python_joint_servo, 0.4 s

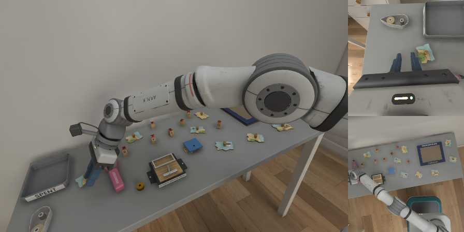R joints -51 68 44 -139 -51 -75, 489 713 56, -16 60 -78, 97 26 0, 24. Torso joints 425. Camera 84 527 465, 83 -19 -53, -28 -96 -9
arm.servo_j([-0.893, 1.180, 0.771, -2.431, -0.887, -1.310])
arm.gripper.move(0.024)
torso.move(0.425)

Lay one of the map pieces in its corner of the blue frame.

arm.servo_j([-0.878, 1.201, 0.763, -2.447, -0.701, -1.102])
